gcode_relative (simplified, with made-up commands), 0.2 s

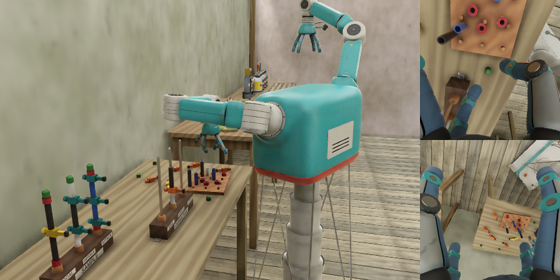R 316 -479 615, 0 0 -100, 0 100 0, 126, tips 0 -73 123, 72 0 123, 0 72 123, -72 0 123. L 451 76 206, 5 -2 -100, -3 -100 2, 36, tips 0 24 123, 96 0 109, 0 -25 123, -96 0 109. Base. Camera -717 1253 728, 68 -68 -28, -71 -70 -2

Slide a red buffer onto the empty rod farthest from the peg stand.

T2 G91 G1 X6.7 Y-24.5 Z-39.8 A0.6 B1.5 C1.1 S35.6
